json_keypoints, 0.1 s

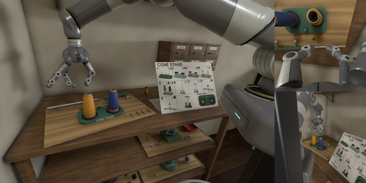R 786 -71 947, 0 0 -100, 74 68 -1, 37, tips 0 -31 176, 30 125 157, 0 29 178, -30 125 157. Base. Camera 347 447 1170, 24 -89 -38, -96 -28 5
{"arm": {"points": [786.3, -70.5, 1067.4, 764.9, -90.2, 947.6, 806.8, -51.8, 947.2], "thumb": [0.0, -31.2, 175.7], "index": [30.3, 124.8, 156.6], "middle": [0.0, 28.9, 178.1], "ring": [-30.3, 124.6, 157.0]}, "base": [0.0, 0.0, 0.000]}

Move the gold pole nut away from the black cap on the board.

{"arm": {"points": [793.0, -75.8, 1056.0, 780.7, -101.3, 936.0, 805.4, -50.2, 936.0], "thumb": [0.0, -30.9, 175.9], "index": [30.3, 125.4, 156.6], "middle": [0.0, 29.3, 178.2], "ring": [-30.3, 124.6, 156.9]}}
